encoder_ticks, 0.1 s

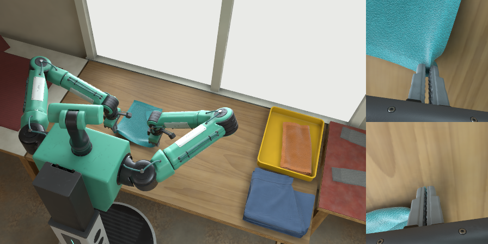R joints 105 38 -126 129 -99 61 -1, 423 -160 52, 2 0 -100, -100 0 -2, 2. L joints 93 31 -111 123 79 -72 4, 434 86 49, 3 0 -100, -100 0 -3, 6. Torso joints 606. Base. Camera -609 -608 1780, 56 17 -81, 33 -94 3
3244,2481,610,3511,921,2748,2039,2,3103,2398,781,3446,2948,1227,2089,6,606,0,0,2048

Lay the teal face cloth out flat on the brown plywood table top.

3221,2477,597,3528,888,2740,2071,0,3092,2392,763,3456,2942,1241,2106,4,608,0,0,2048
